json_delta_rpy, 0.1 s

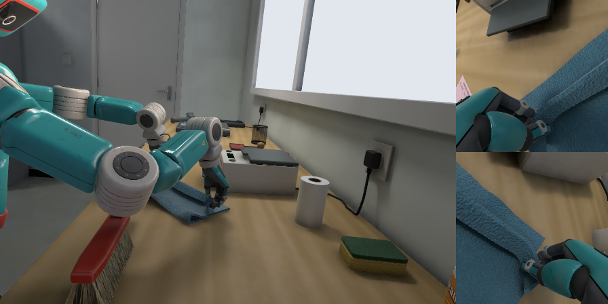R 385 -280 33, -33 12 -94, 89 -28 -35, 0, tips 16 40 79, 10 48 82, 2 42 81, -8 42 80, -19 44 72. L 413 -76 33, -33 -7 -94, -92 -19 34, 0, tips 13 -24 83, 14 -34 83, 2 -32 82, -7 -25 78, -18 -30 72. Camera -61 -677 287, 77 60 -22, 63 -77 9

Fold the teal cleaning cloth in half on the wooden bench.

{"right": {"position": {"x": -0.7, "y": 0.2, "z": -0.6}, "ring": {"ring_x": 0.0, "ring_y": -1.2, "ring_z": -0.8}}}
